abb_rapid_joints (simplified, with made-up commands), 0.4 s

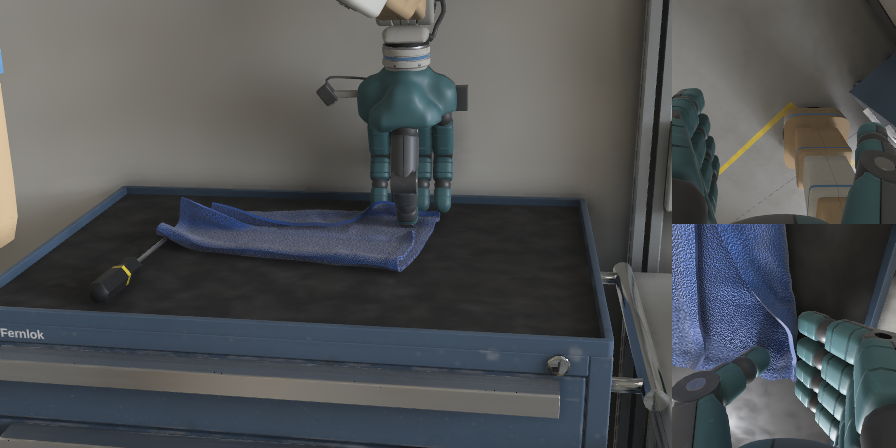R joints 18 63 36 60 -78 1, 361 -794 30, 1 -3 -100, 73 -68 2, 28, tips 0 -29 180, 43 25 183, 14 25 183, -14 25 183, -43 25 183. L joints 49 13 57 15 -104 97, 652 241 98, 0 0 -100, 0 -100 0, 156, tips 0 97 180, 43 -93 183, 14 -93 183, -14 -93 183, -43 -93 183. Torso joints 728. Camera -586 -41 407, 79 -53 -32, -57 -82 -3
T_ROB_R: MoveAbsJ [17.8,62.9,36.2,59.8,-78.5,1.3], v10, fine, tool0;
T_ROB_R: g_MoveTo 28.3;
T_ROB_R: Set_thumb [0.0,-29.0,179.8];
T_ROB_R: Set_index [42.7,25.0,183.1];
T_ROB_R: Set_middle [14.2,25.0,183.1];
T_ROB_R: Set_ring [-14.2,25.0,183.1];
T_ROB_R: Set_little [-42.7,25.0,183.1];
T_ROB_L: MoveAbsJ [49.2,13.0,56.8,15.0,-104.5,97.1], v10, fine, tool0;
T_ROB_L: g_MoveTo 156.4;
T_ROB_L: Set_thumb [0.0,96.6,180.2];
T_ROB_L: Set_index [42.7,-93.4,183.4];
T_ROB_L: Set_middle [14.2,-93.4,183.4];
T_ROB_L: Set_ring [-14.2,-93.4,183.4];
T_ROB_L: Set_little [-42.7,-93.4,183.4];
Set_torso [728.5];

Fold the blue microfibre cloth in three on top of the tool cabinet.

T_ROB_R: MoveAbsJ [15.2,63.4,39.7,61.3,-78.7,3.2], v40, fine, tool0;
T_ROB_R: g_MoveTo 16.9;
T_ROB_R: Set_thumb [0.0,-23.3,179.7];
T_ROB_R: Set_index [42.7,18.7,183.1];
T_ROB_R: Set_middle [14.2,18.7,183.1];
T_ROB_R: Set_ring [-14.2,18.7,183.1];
T_ROB_R: Set_little [-42.7,18.7,183.1];
